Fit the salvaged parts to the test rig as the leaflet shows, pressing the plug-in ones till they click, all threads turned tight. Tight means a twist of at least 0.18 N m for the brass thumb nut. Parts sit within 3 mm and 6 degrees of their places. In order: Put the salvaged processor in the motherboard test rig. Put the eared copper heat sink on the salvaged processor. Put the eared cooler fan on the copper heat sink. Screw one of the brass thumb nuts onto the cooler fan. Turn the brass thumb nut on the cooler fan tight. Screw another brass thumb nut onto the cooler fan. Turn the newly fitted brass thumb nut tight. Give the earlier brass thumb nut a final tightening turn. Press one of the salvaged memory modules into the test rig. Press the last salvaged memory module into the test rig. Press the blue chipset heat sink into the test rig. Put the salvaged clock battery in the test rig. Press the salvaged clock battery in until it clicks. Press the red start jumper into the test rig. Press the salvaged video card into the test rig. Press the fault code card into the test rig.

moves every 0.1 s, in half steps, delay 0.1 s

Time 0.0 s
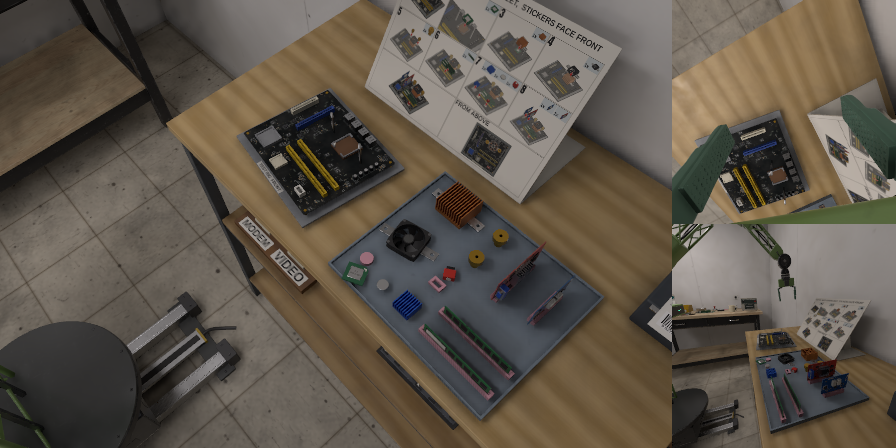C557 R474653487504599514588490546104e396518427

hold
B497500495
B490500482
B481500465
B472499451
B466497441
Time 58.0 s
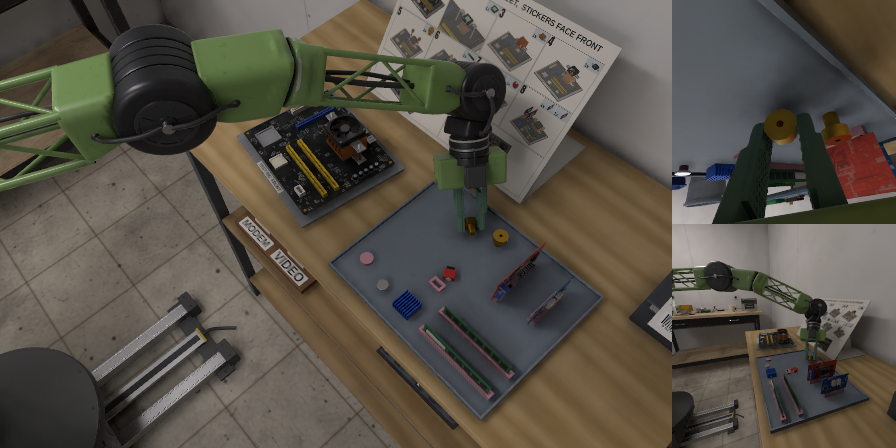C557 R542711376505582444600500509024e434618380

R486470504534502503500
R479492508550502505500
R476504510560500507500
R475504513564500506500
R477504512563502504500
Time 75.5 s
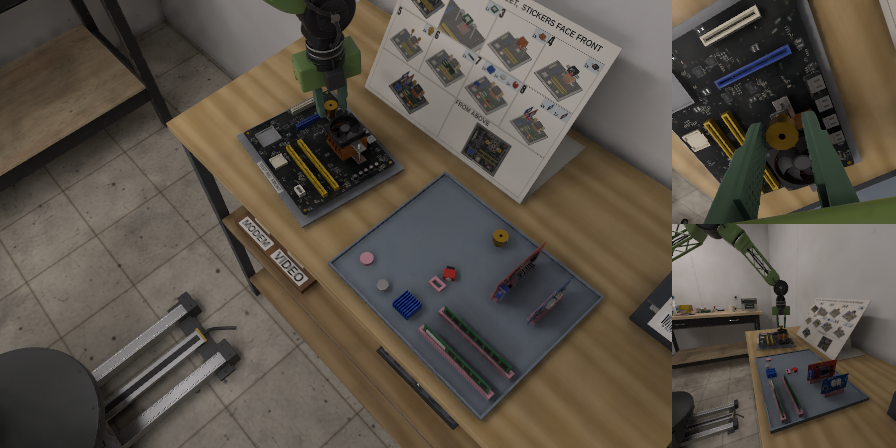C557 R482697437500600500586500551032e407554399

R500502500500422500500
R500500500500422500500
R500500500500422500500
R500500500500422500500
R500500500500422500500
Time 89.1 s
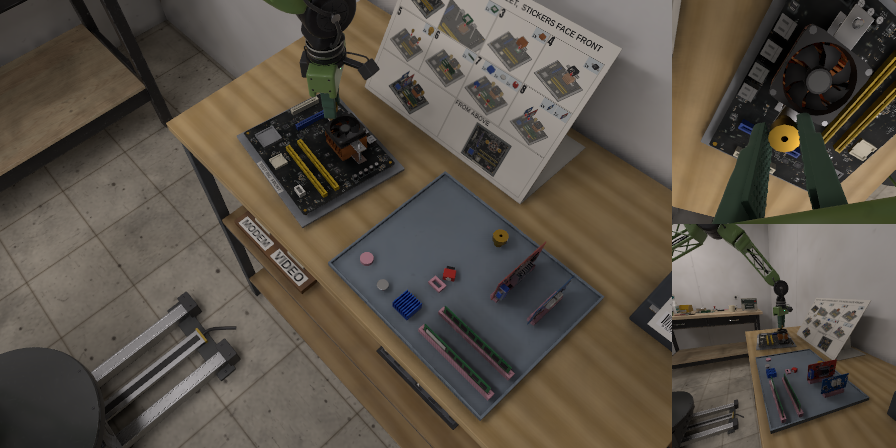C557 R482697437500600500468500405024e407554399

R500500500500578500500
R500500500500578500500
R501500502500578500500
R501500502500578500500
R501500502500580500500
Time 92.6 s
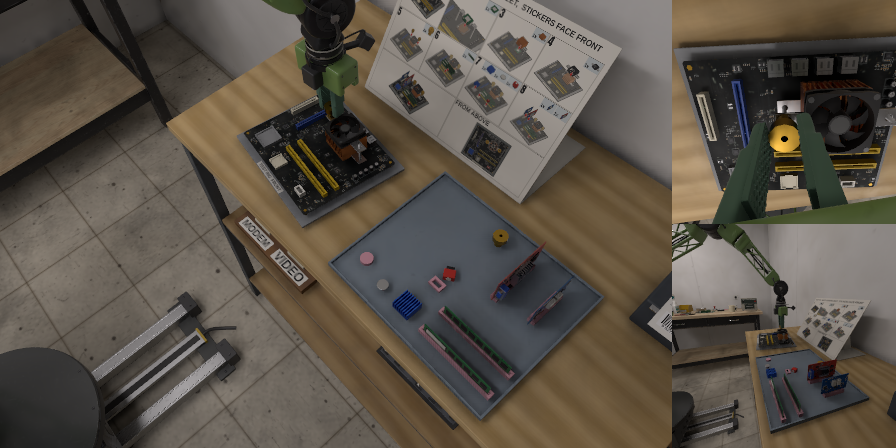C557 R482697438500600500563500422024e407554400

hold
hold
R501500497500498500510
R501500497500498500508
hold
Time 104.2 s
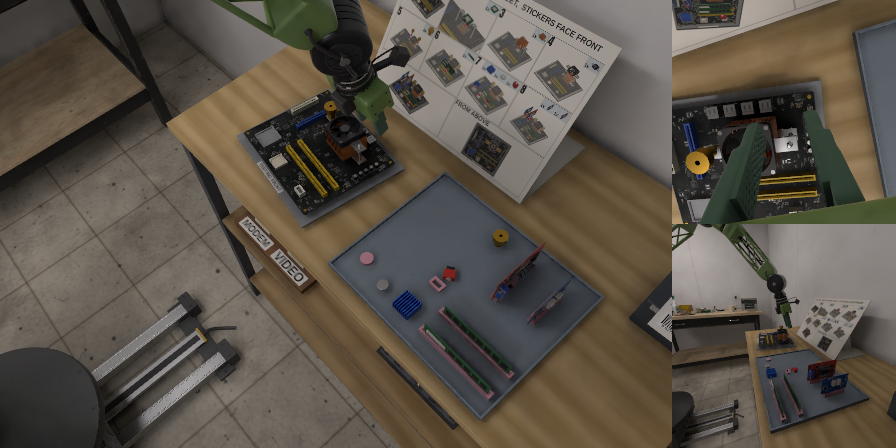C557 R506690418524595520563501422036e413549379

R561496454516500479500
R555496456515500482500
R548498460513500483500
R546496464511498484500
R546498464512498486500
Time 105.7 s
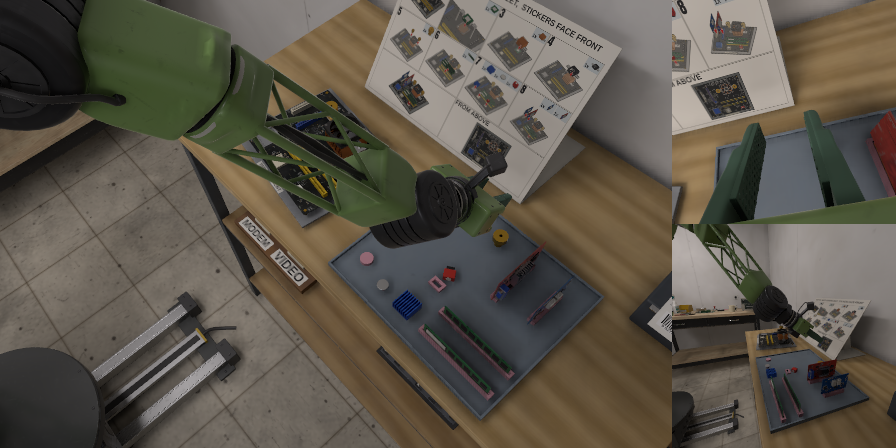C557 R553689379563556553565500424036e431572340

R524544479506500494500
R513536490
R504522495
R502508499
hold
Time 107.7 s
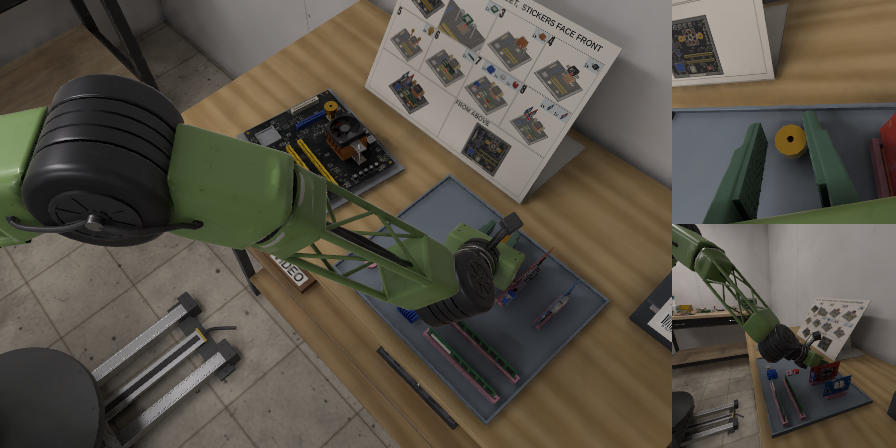C557 R556709377550553568581499442028e439599332

hold
hold
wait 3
R500488500
R500474500
R498446501
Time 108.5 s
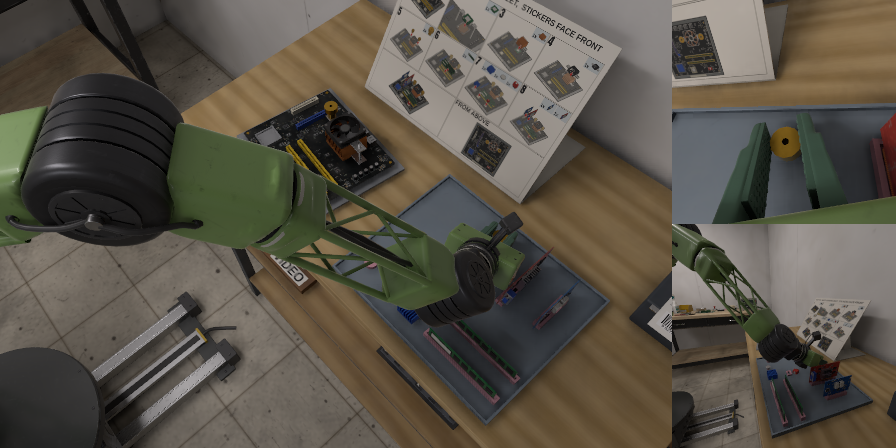C557 R556709377550553569581499442024e439598332

R498426504501502502500
R490428518501516502500
R481452530500528500500
R479498536498532501500
R483542526498528501500
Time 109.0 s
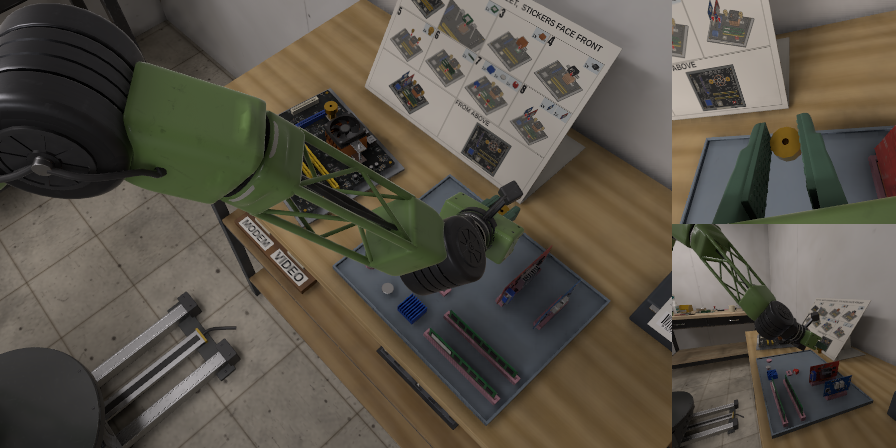C557 R554692382559553561572500431024e433578340

R490570515500516500500
R496572505500506500500
R500554500
R500532500
R498514501
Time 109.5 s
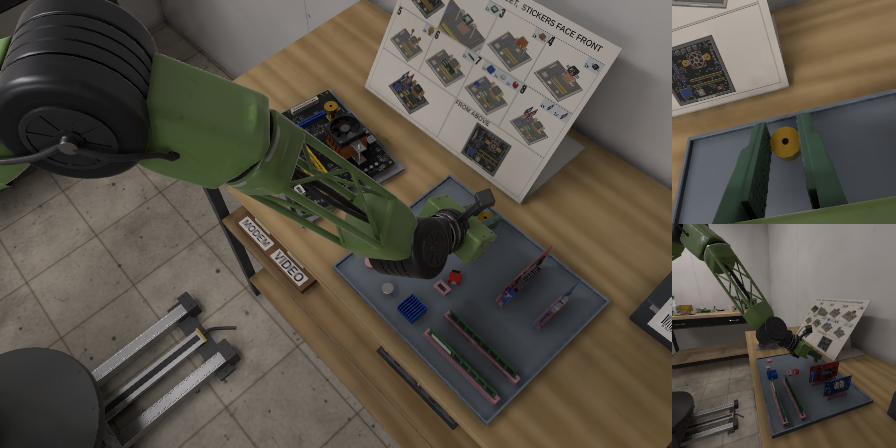C557 R552708384564553555565500424024e436587343

hold
hold
R500500500500500500512
hold
hold
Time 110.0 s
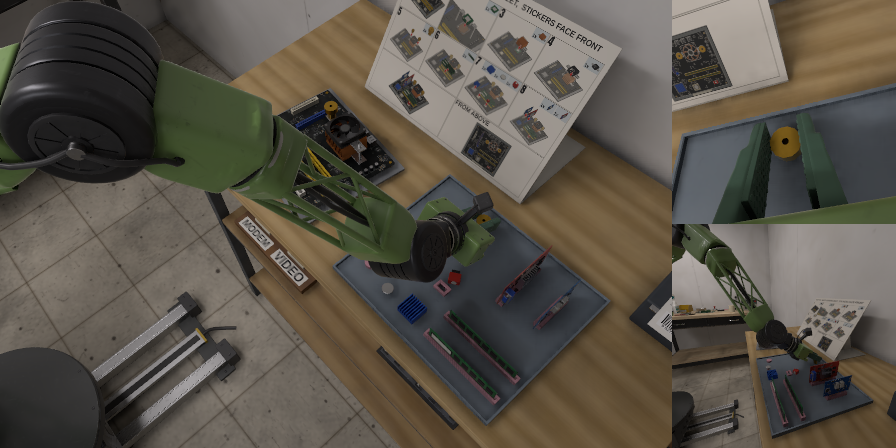C557 R552709384564553555565500424029e436588343

hold
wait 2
R500490500
R500478500499498498500
R500464500495494496500
R498460501490488492500
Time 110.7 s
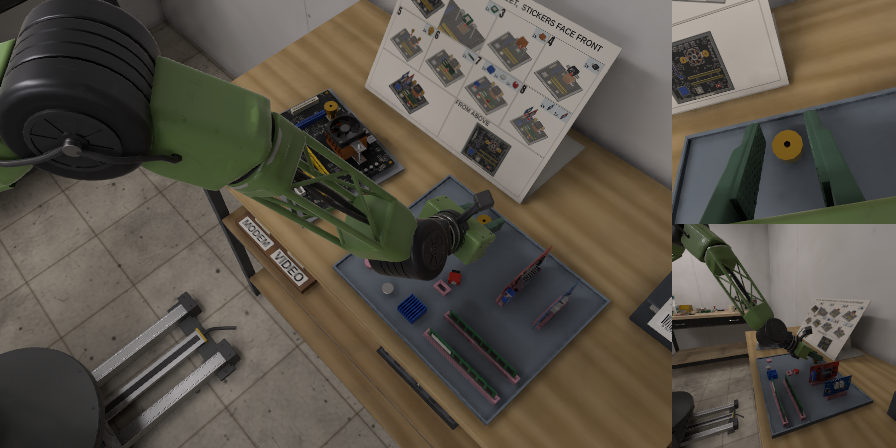C557 R552706384564553555566499424036e435584343

R498468504484476484500
R498482504475464478500
R499494503472458472500
R499496503471456471500
R498498504471456471500
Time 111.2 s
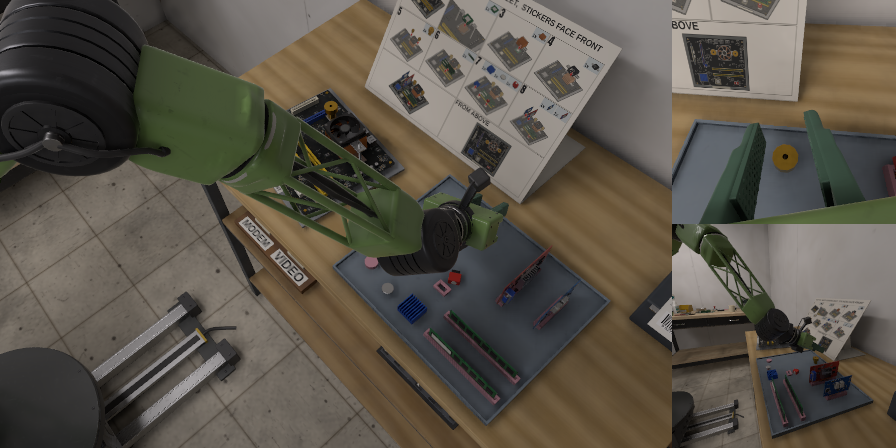C557 R551700385557553562581471450036e435583340

R498498504473454470500
R495498503473454470500
R495500503473454470500
R496500505472454468500
R497500502472454468500
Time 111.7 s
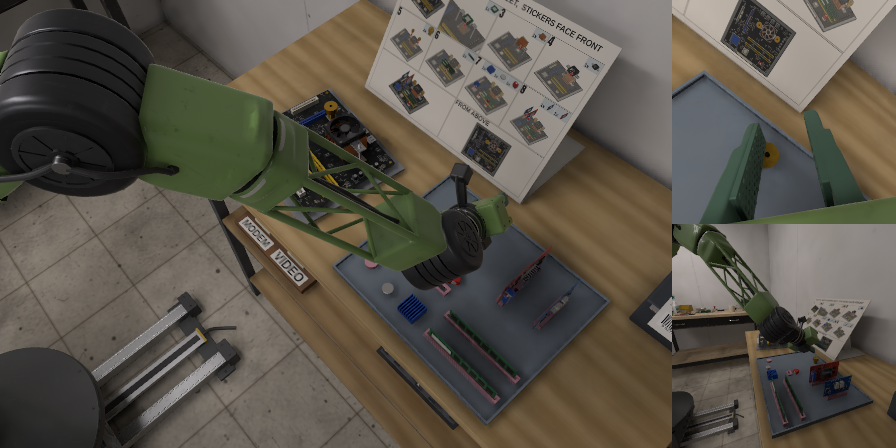C557 R550699386544557569579439499036e436587338

R497498502474454469500
R497498502474452469500
R496502500474452469500
R497500499474452469500
R497500499475452470500
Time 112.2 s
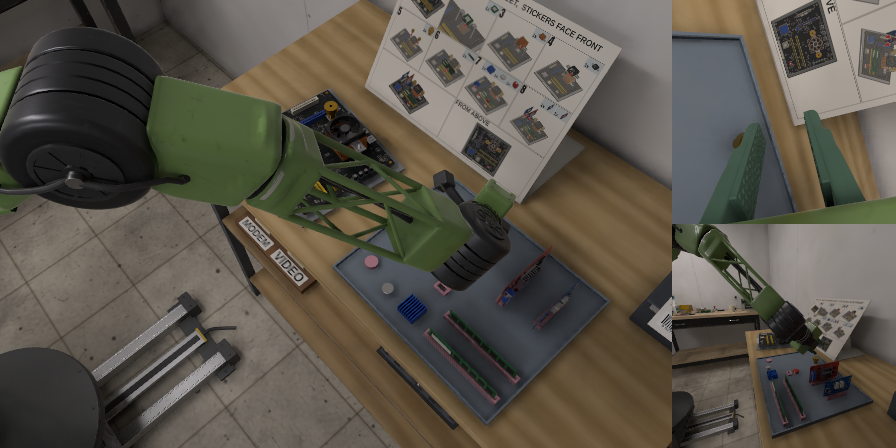C557 R549699387531563571546425547036e437591337

R496502500475452470500
R496502500475452470500
R497500499474450471500
R499502498474450471500
R497502499475450473500
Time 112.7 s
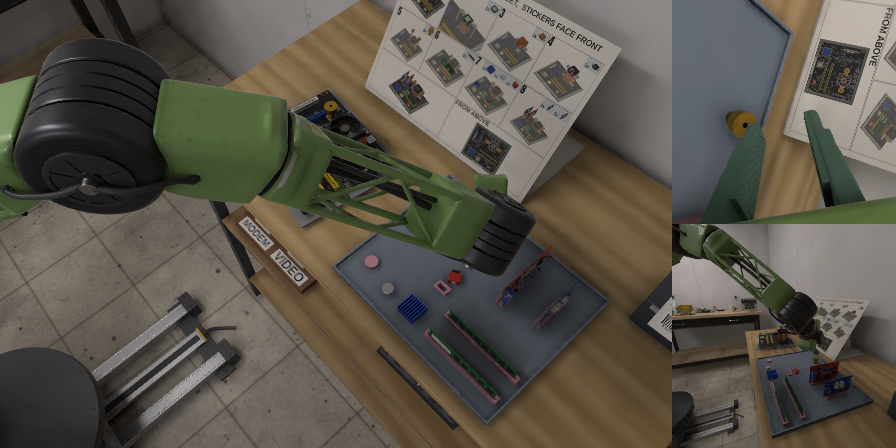C557 R548700386517574565495435575036e438595339

R496502498476450475500
R498502497476450475500
R499502494475450478500
R500502496475450478500
R498502497475448478500
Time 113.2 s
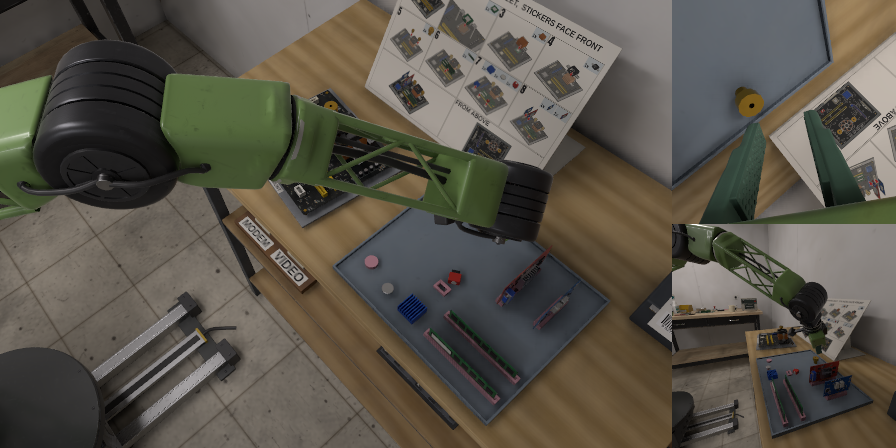C557 R548700385507585552444460573036e438599344

R498500497474448480500
R499500494473448481500
R500502493474450483500
R500500493475450485500
R501502495473450486500
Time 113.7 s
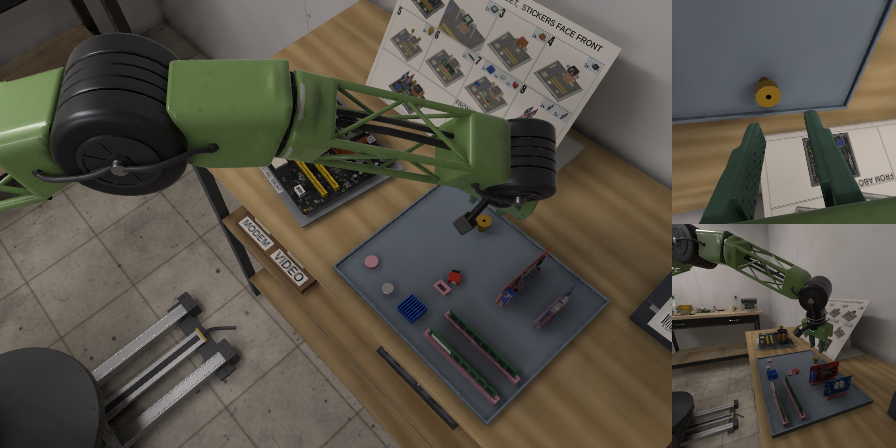C557 R547700383503595532410488541036e438601351

R501502495472450489500
R500500493472450491500
R499500491472452496500
R499498494474456499500
R500498496481468500500
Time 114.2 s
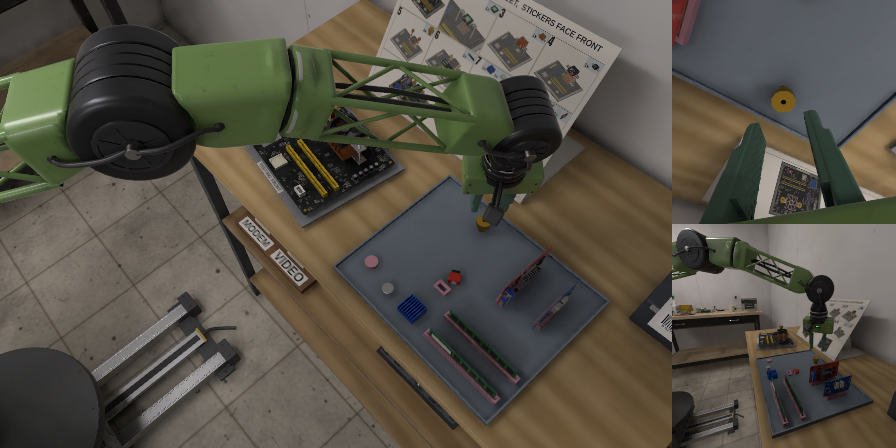C557 R548700382500600508400501495036e438607359

R500500496488480500500
R501502497493490500500
hold
hold
hold
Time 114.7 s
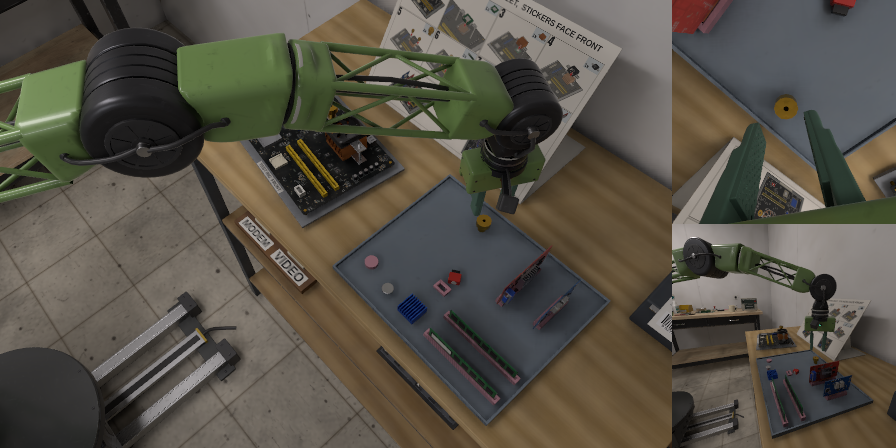C557 R548700381500600500402500482036e437608361

R498516501
R497532499
R497548499
R499550498500502500500
R497540499
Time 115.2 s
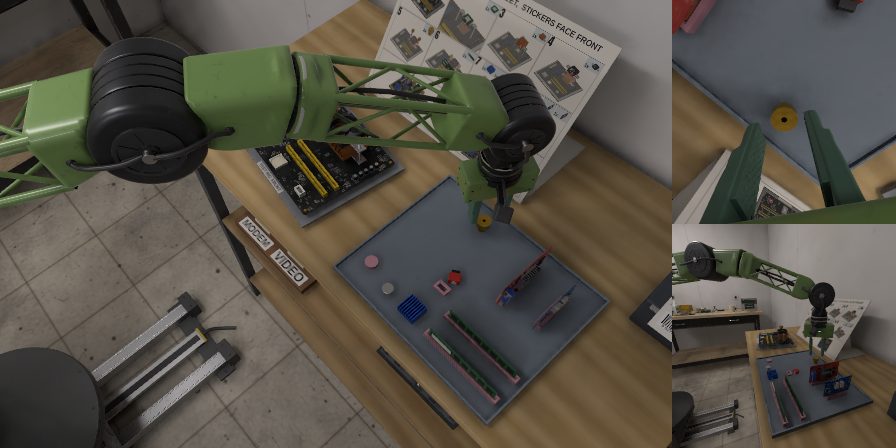C557 R547709381500600500402500482036e438614361

R500524500
R500506500
hold
R500500500
hold
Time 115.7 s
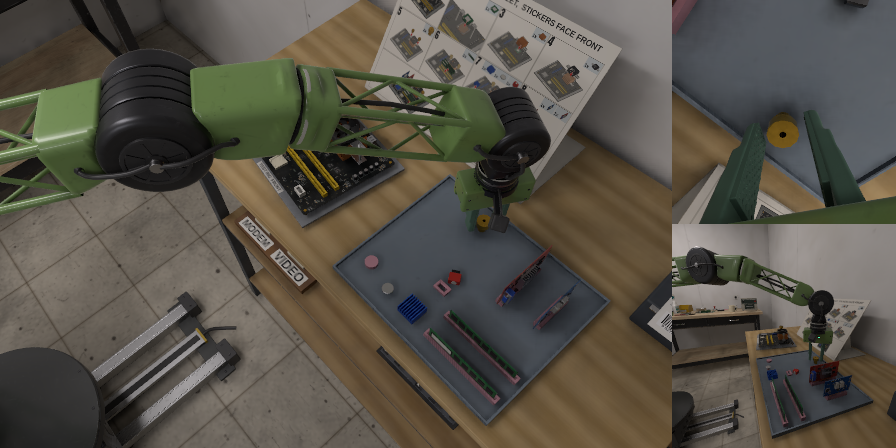C557 R547713380500600500402500483036e438616361

R500500500500500500464
hold
hold
hold
hold
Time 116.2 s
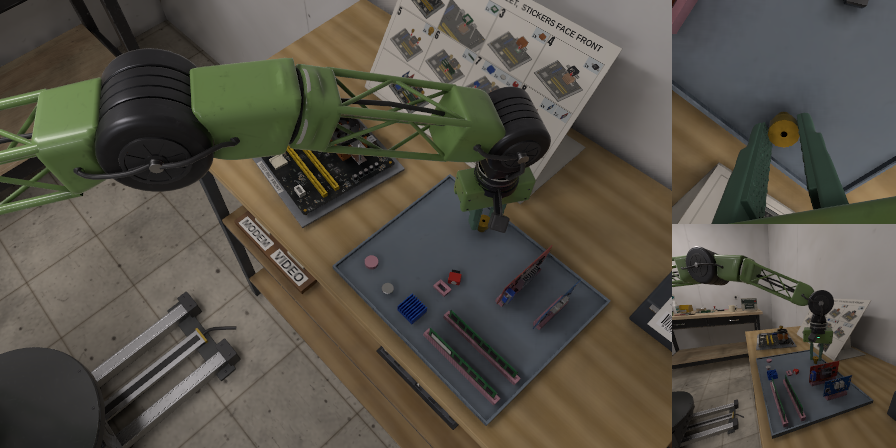C557 R547713380500600500402500483024e438616361

hold
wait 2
R500492500
R498480501500498500500
R494462506500494500500
R484450512500486500500
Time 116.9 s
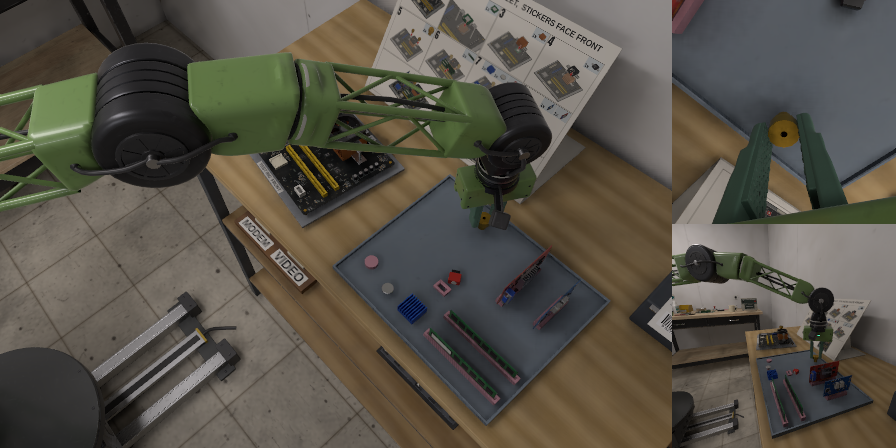C557 R547708381500600500402500481024e438611361

R463452524500470500500
R445458537500454500500
R433466547500444500500
R425474549499438503500
R424474552499436503500
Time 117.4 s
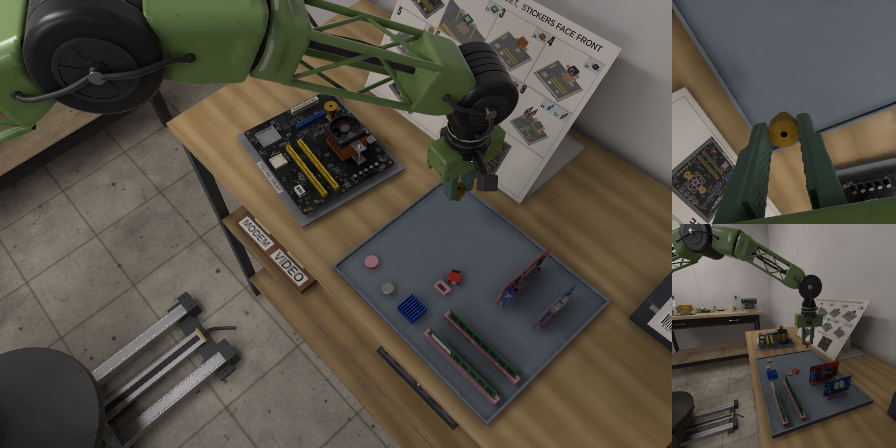C557 R531698392500600500420500440024e430583368

R426476551500436500500
R424476552500436500500
R424474552499436503500
R424476552499436503500
R426476551500436500500
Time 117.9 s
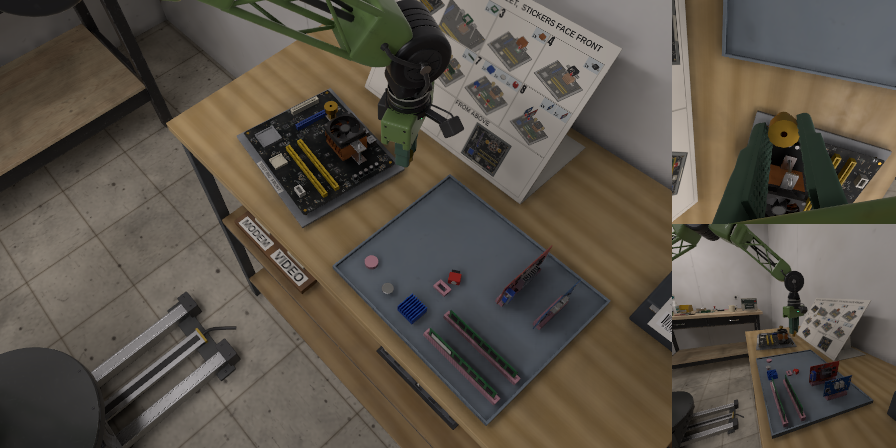C557 R510692406500600500470500404024e420562378

R427478550500438500500
R433484544501444502500
R450500534501458502500
R471514522500474500500
R486522511498488501500
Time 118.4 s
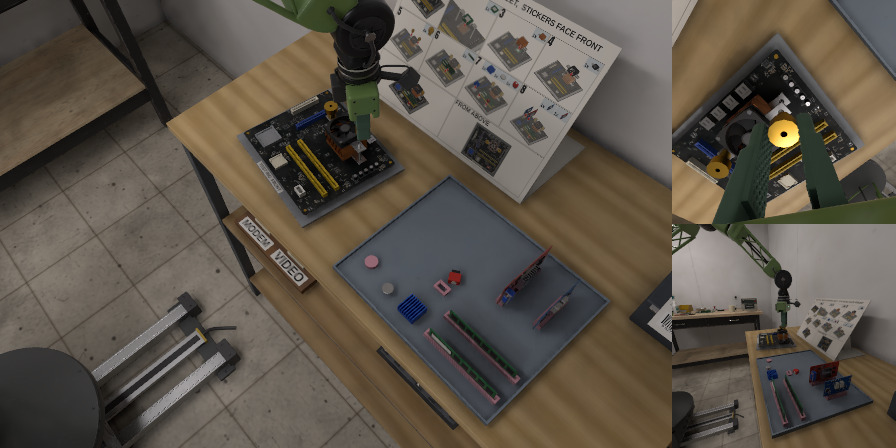C557 R495689416501600500514500401024e413552384

R495518503
R500510500
hold
hold
hold
R500504500
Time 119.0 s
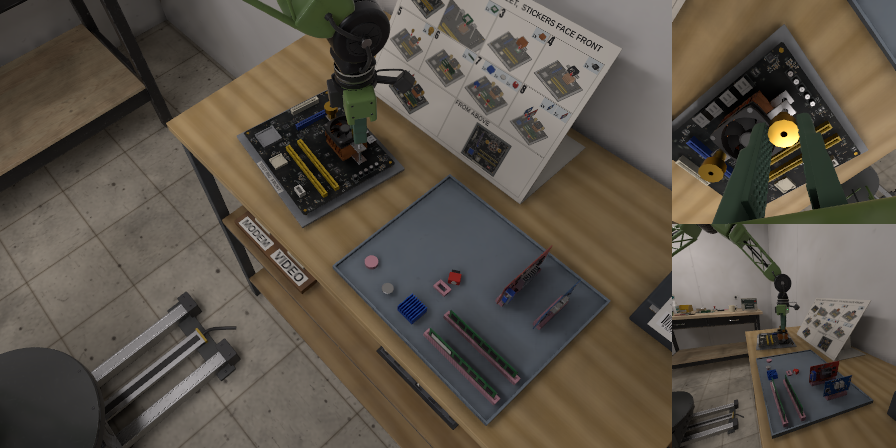C557 R494692417500600499517499401024e413553386

R500508500502500499500
R500512500
R500512500
R500512500
R500510500
